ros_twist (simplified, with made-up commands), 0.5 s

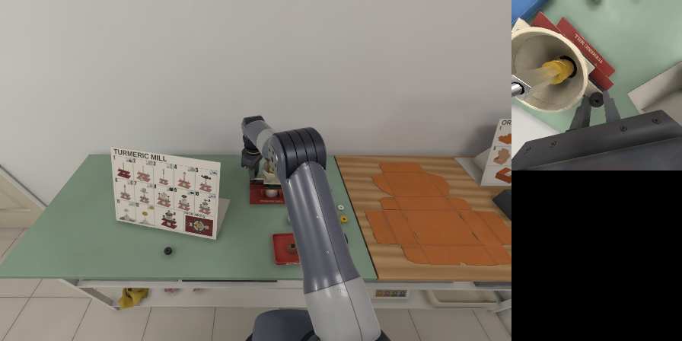R 638 235 132, 0 0 -100, -92 40 0, 25. Base. Camera 22 163 781, 70 7 -71, 11 -99 0

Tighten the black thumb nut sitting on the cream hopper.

twist: {linear: {x: 0.001, y: 0.002, z: 0.000}, angular: {x: 0.01, y: 0.00, z: -0.91}}
gripper: {position: 0.010}
cmd_vel: {linear: {x: 0.000, y: 0.000}, angular: {z: 0.000}}
